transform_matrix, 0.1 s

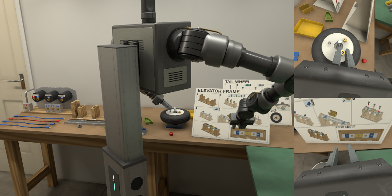R 485 -150 916, 45 54 -71, 77 -64 0, 30. L 395 309 931, 55 -51 -66, -68 -74 0, 13. Base. Camera -588 -946 1444, 52 81 -27, 83 -55 -5
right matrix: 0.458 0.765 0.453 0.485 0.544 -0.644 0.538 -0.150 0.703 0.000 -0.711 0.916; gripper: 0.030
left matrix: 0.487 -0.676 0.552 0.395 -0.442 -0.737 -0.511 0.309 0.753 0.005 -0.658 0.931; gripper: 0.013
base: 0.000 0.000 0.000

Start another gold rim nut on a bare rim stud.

right matrix: 0.457 0.765 0.454 0.485 0.544 -0.644 0.538 -0.150 0.704 0.001 -0.711 0.916
left matrix: 0.487 -0.675 0.554 0.395 -0.442 -0.738 -0.511 0.309 0.753 0.004 -0.658 0.926; gripper: 0.000
